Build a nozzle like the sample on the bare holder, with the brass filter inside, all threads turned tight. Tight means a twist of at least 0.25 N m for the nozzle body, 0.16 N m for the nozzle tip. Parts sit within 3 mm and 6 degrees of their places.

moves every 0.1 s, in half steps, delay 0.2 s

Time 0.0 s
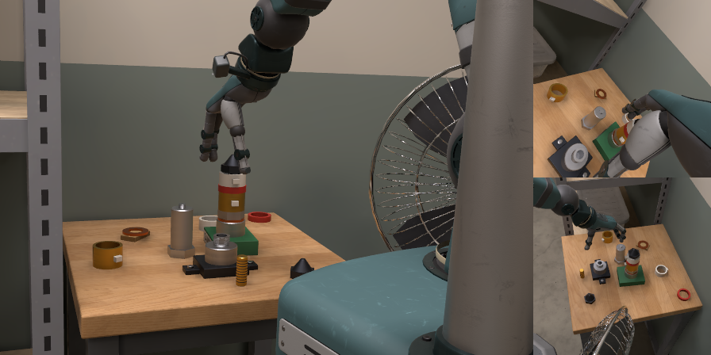C510 R485539497501600500447500585096t515488623i521606624m504606625e540437413

hold
Rm500498500
Ri498500500m500481499
Ri496500500m500456485
Ri495500500m501445462
Rm502459456
Ri498500500m502483469
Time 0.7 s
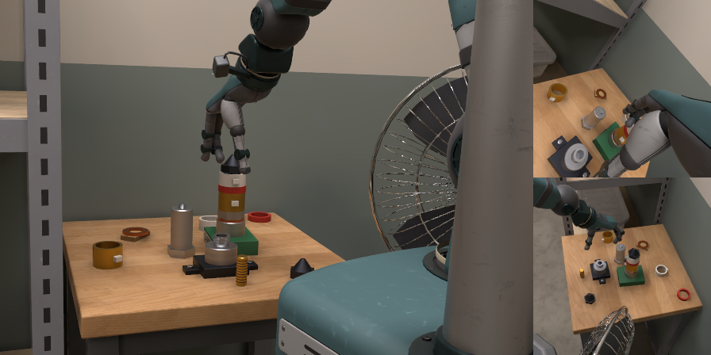C510 R485539498501600500447500585086t515488623i518605624m504572617e540437413

Rm501496487
Rm500499494
Rt500501500i499499500m500500496
R489504510t500511501i499489501m500500497
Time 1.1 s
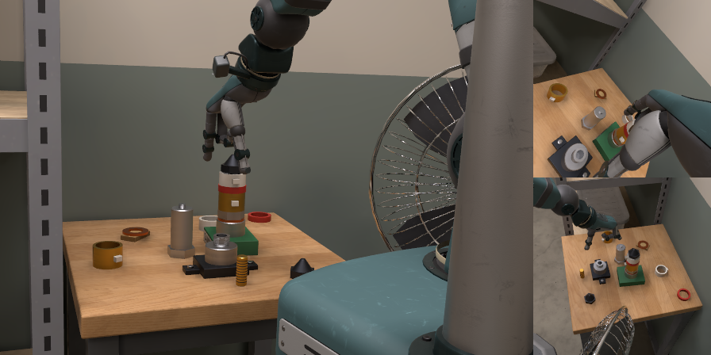C510 R485539498501600500447500585072t515488623i516605624m506544578e540437413

R471510526500498500500t500514501
R447516546500496500500t500508501i500493501
R429522559501494502500t500505500i501496500
R421526568t500507501i501491501m500500499
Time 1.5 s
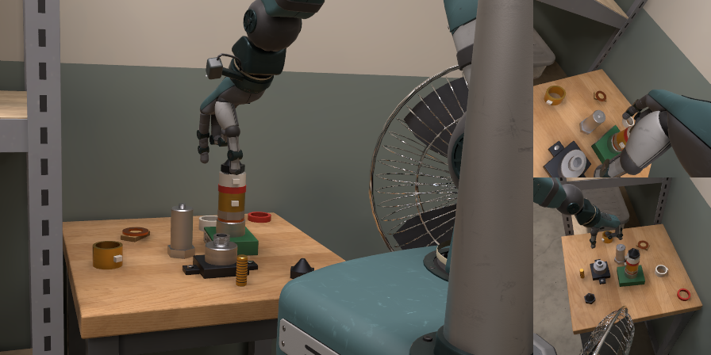C510 R481541501501600500446500584055t515499624i515595625m506544575e538438416

R418530572504496503500t500501500i500499500
R417536570504494503500t499500500i500501500
R420542567t500498500
R427554563501496502500
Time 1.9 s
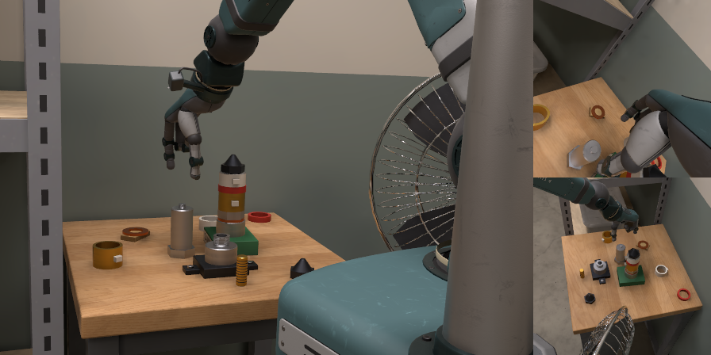C510 R462547517500600501443499582050t515503625i515591626m506544574e524449433

R433568557
R442580548504498503500
R453586540504498503500
R471576526
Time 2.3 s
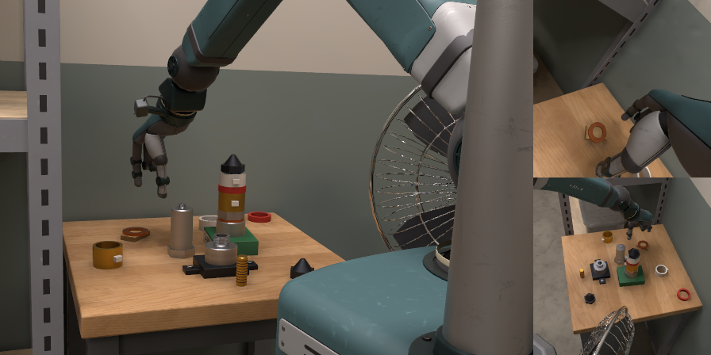C510 R449559528500600501441499581051t515502625i515592626m506544574e516461443

R486558512
R495534503
hold
hold
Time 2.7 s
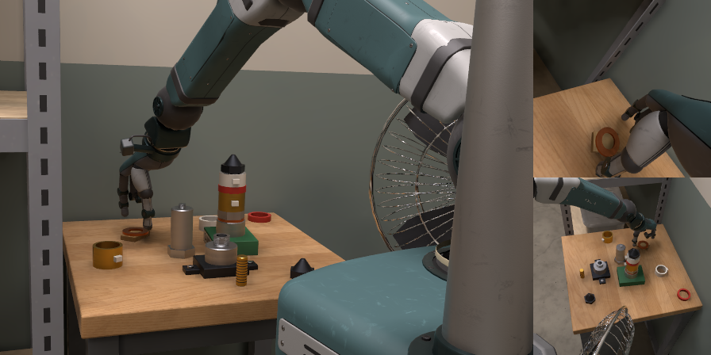C510 R444574533499600502441498580051t515502625i515592626m506544574e509475451

hold
R503516501t500505500i500493500
R501530502t500510500i500488500
R500526500i500489500
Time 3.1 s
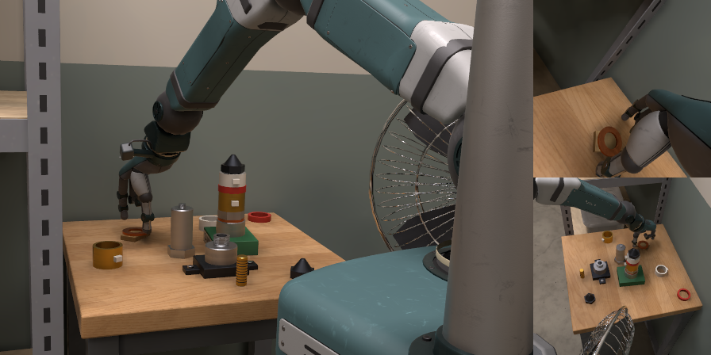C510 R444574533498600502441497580051t515502625i515592626m506544574e509475451

Rt500509500i500489500
Rt500509500i500488500
Rt500509500i500495500
Rt500509500i500494500
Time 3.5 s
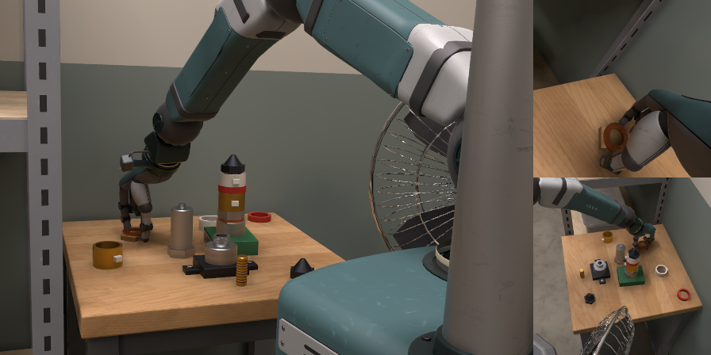C510 R444578533499600502441497580033t515513625i515577626m506544574e508477452

Rt500500499i500496499
Rt501503499i501489498m500500498
Rt501509498i501485497m500500497
Rt501512498i501488497m500500497
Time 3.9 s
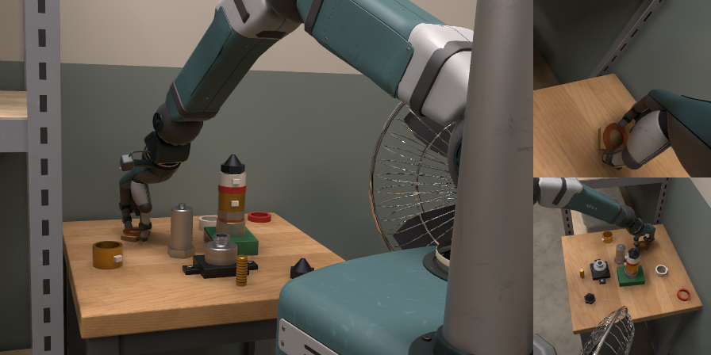C510 R444578533498600502441497580028t515516625i515573626m506544574e509477452

Rt501515497i501487497m500500497
Rt501515498m500500497
Rm500500497
Rm500500497
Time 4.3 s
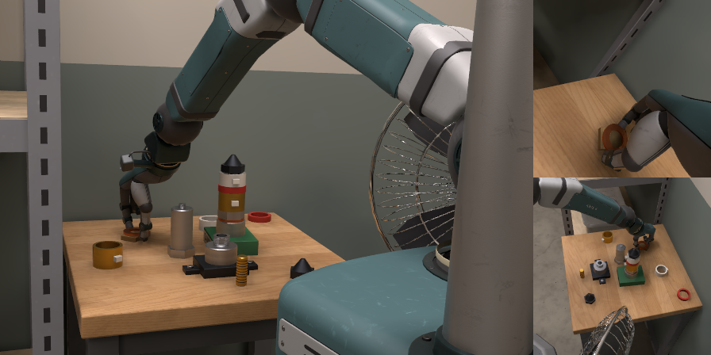C510 R444578533499600502441497580027t515516624i515570625m506544570e508477452

hold
Rm500500497
R502496499
R504478495
R512456489499500498500m500501498
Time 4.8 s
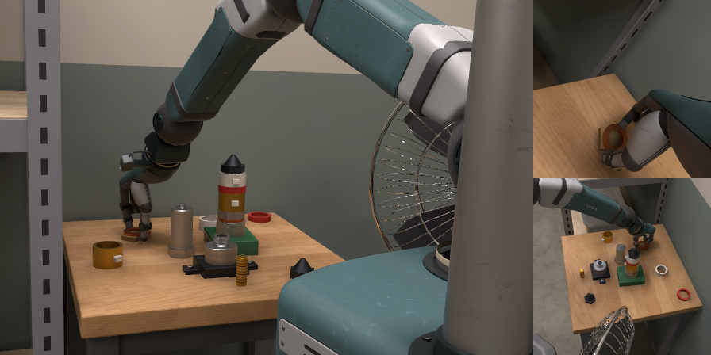C510 R444578533498600502441497580027t515516624i515571625m506544566e509477452

R527436475496502497500
R541426461494502497500
R550422454493502495500
R555426449493502495500
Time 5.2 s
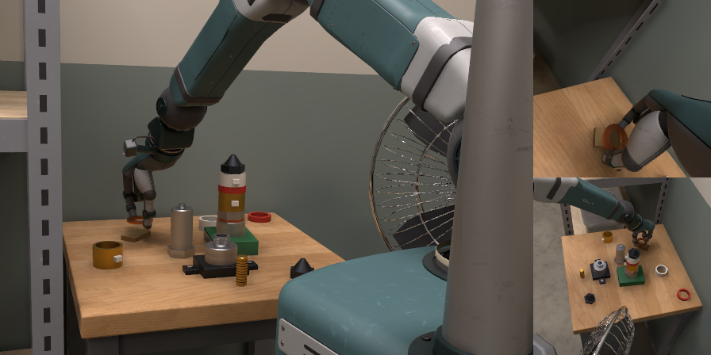C510 R447570530499600501441499581027t515516624i515571625m506545563e511470449

R559434445493504495500
R563446438490504494500
R569466433489504492500
R572488431489504492500
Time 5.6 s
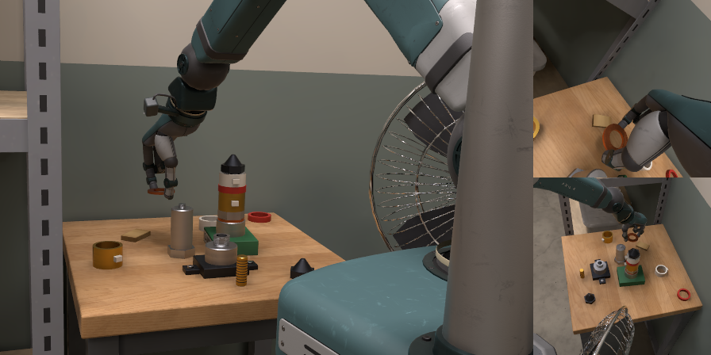C510 R458555520502600497443504582027t515516624i515571625m506545563e520455438

R573512433490504494500
R571532436490506494500
R563548443490504494500
R550556454491504496500
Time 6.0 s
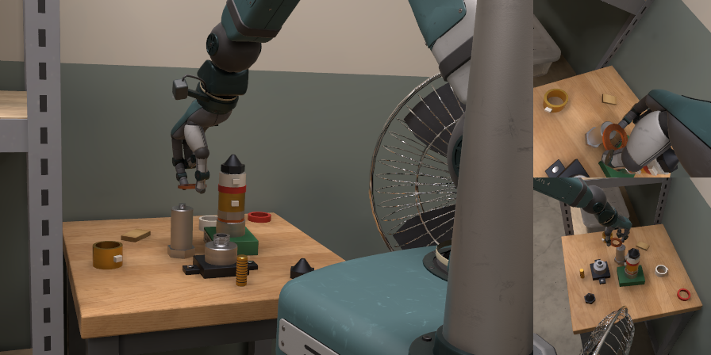C510 R473552505506599490445511583027t515516624i515571625m506545563e528445428

R531552473494502497500
R514542488
R504522498
R502508499
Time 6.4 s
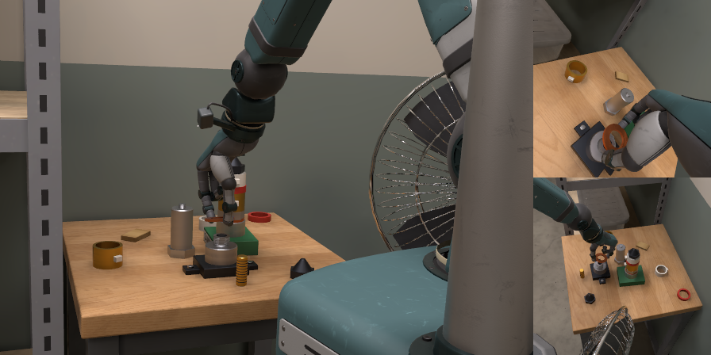C510 R483563495509598485448518584027t515516624i515571625m506545563e530445428

R500500500500500500500
hold
hold
R500504500
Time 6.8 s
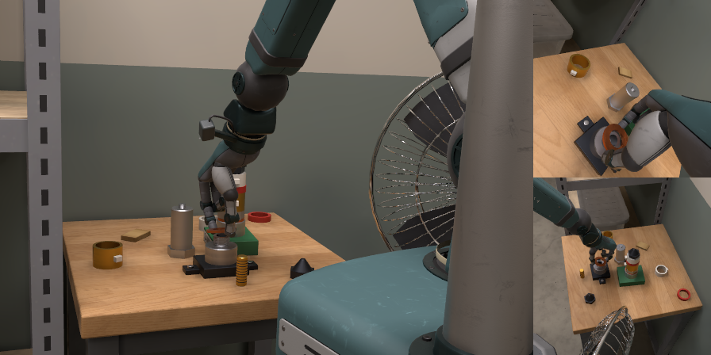C510 R484565495509598484448518584027t515516624i515571625m506545563e530445429

R500508500
R502508499t500514498
R503504496
R503502494507500505500
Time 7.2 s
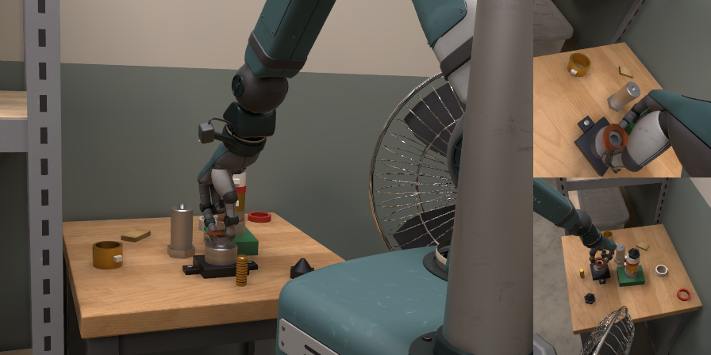C510 R484566495509598484448518584027t515516624i515571625m506545563e529445429

R502502495517500511500
R503504496523500513500
R503506496523500513500
R503510496514500511500
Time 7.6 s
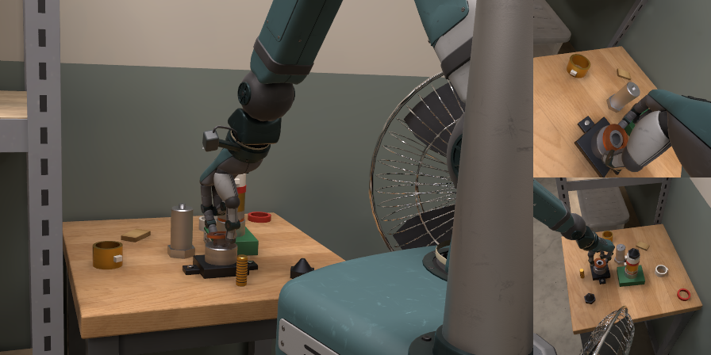C510 R484567494503600494448506585027t514516624i515571625m506545563e530444428

R502510499
R500508500
R500504500500500500500
R500500500
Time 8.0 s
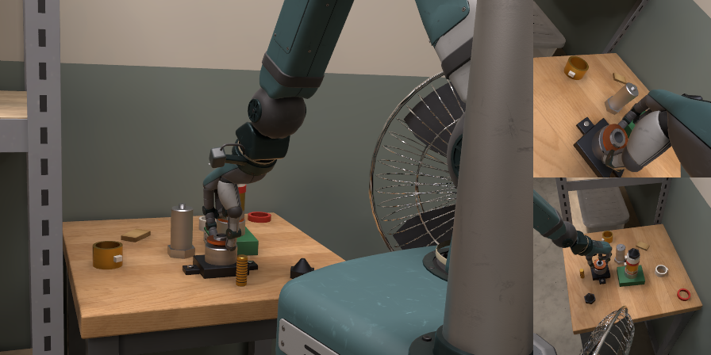C510 R484569494499600501448498585027t514516624i515571625m506545563e530445428

hold
Rt501511498i502490498
Rt500504500i500497500
R500498500t500499500i500501500
Rt500497500i500503500
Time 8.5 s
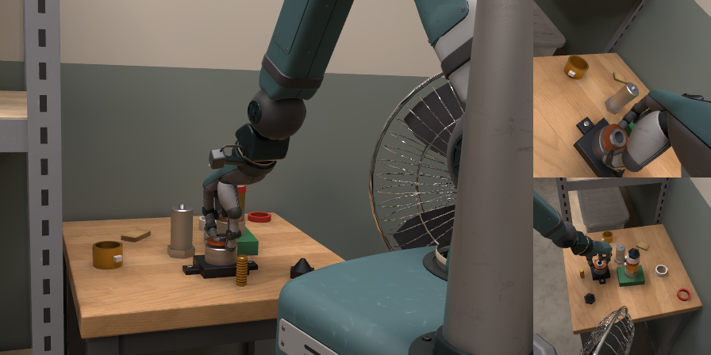C510 R484569494499600501448498585027t514516624i515571625m506545563e530445428

R500496500t500495500i500505500
R501480497t500494500i500510500m500499505
R504462491t501498500i500508500m500498507
R519456468502498499500m500498507
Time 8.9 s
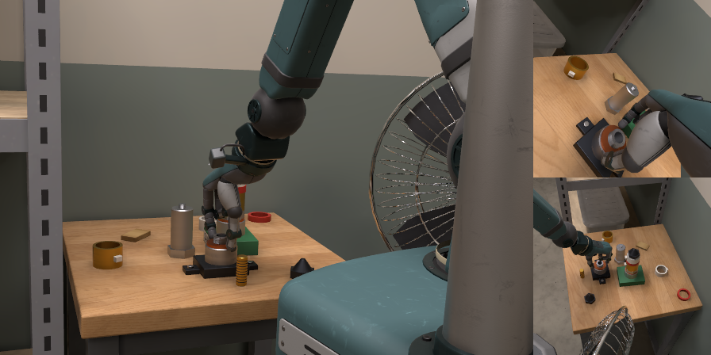C510 R484569494499600501448498585032t514513624i515574625m506545563e530445428

R535464441503498501500i500501500m500500506
R539488428503498501500t500501500m500501504
R537512431503498501500t500501500m500501503
R523528457
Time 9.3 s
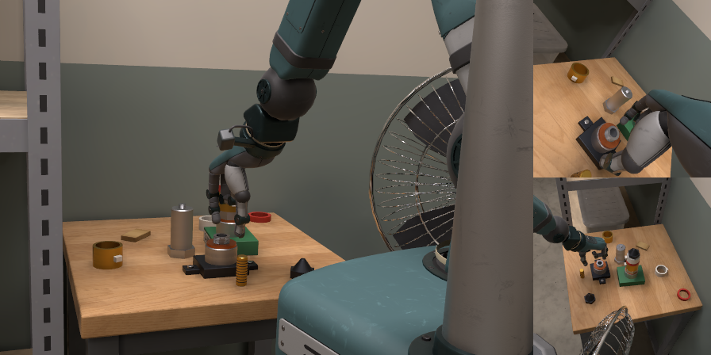C510 R488561488498600502447497585037t515511624i515582625m506543571e536439419

R510530484
R503520496
hold
hold
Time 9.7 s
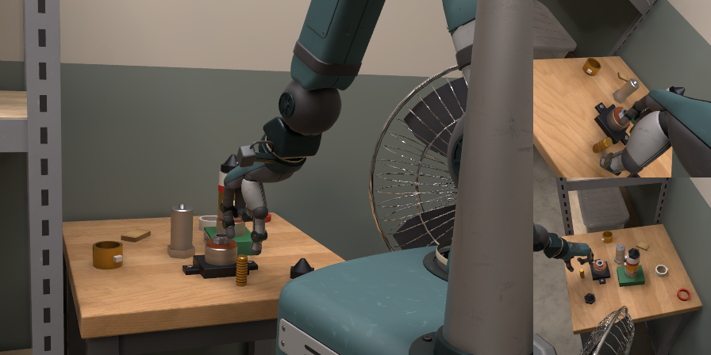C510 R493566478498600503446496584037t515511624i515582625m506544574e537438417

hold
R499520503t500505500i500495500
R501538502
R500532500i500495500
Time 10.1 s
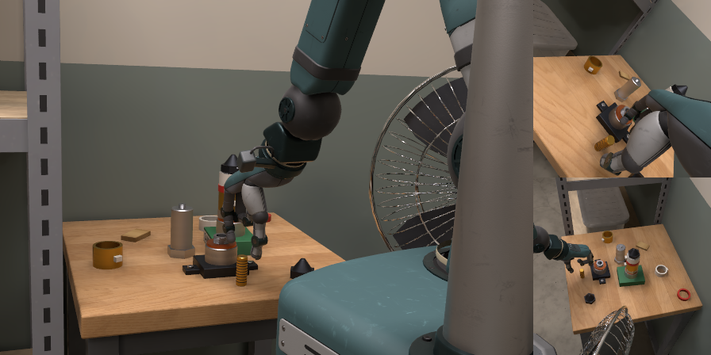C510 R493566478498600503446496584036t515512624i515582625m506544574e536439418

Rt500502500
Rt500506499i501493499m500500498
Rt500501500i500497500m500500501
Rt500504500i500495500m500500501
